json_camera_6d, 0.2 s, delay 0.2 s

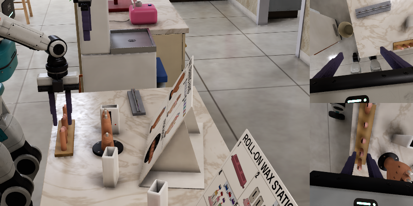R -307 60 1572, 1 91 42, 99 -6 11, 36. L -267 -281 1875, 1 91 42, 9 42 -91, 128. Base. Camera 802, -1 -91 -42
{"right": {"position": [-0.307, 0.060, 1.572], "rotation": [-0.124, -0.412, 0.903, 0.992, -0.060, 0.109], "gripper": 0.036}, "left": {"position": [-0.267, -0.281, 1.875], "rotation": [0.996, -0.047, 0.073, 0.086, 0.416, -0.905], "gripper": 0.128}, "base": [0.000, 0.000, 0.000]}

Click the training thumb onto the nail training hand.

{"right": {"position": [-0.307, 0.095, 1.588], "rotation": [-0.125, -0.412, 0.903, 0.992, -0.062, 0.109], "gripper": 0.036}, "left": {"position": [-0.267, -0.281, 1.875], "rotation": [0.996, -0.047, 0.073, 0.086, 0.416, -0.905], "gripper": 0.128}, "base": [0.000, 0.000, 0.000]}
